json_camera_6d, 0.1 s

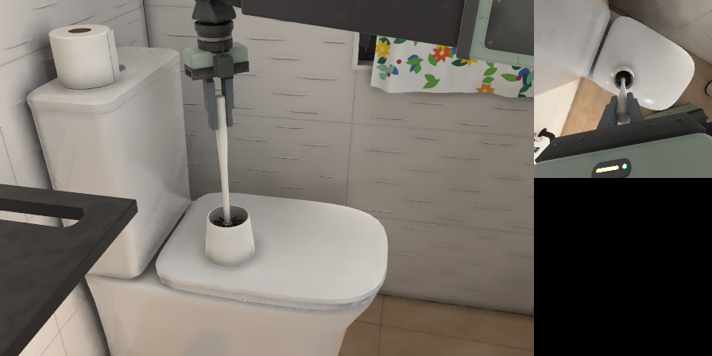R -91 -112 981, 2 88 48, 89 -23 38, 20. Camera 694, -1 -87 -48
{"arm": {"position": [-0.091, -0.112, 0.981], "rotation": [-0.447, -0.425, 0.787, 0.894, -0.230, 0.384], "gripper": 0.020}}

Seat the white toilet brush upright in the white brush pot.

{"arm": {"position": [-0.092, -0.111, 0.982], "rotation": [-0.447, -0.427, 0.786, 0.895, -0.230, 0.384], "gripper": 0.060}}
